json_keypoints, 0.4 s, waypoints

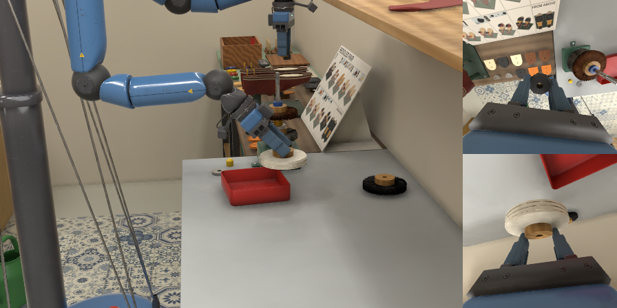R 498 -408 164, 65 -27 -71, 39 92 0, 48. L 679 76 312, 0 0 -100, -54 -84 0, 38. Base. Camera -56 -1913 682, 25 91 -32, 96 -28 -4
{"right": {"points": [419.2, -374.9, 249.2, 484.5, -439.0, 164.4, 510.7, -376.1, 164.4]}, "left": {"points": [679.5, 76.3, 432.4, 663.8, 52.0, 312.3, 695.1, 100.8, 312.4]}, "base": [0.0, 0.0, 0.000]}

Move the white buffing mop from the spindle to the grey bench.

{"right": {"points": [403.5, -433.4, 177.0, 456.9, -505.9, 92.5, 490.1, -457.9, 92.5]}, "left": {"points": [679.5, 76.3, 432.5, 666.3, 56.1, 312.5, 692.4, 96.9, 312.5]}, "base": [0.0, 0.1, 0.000]}
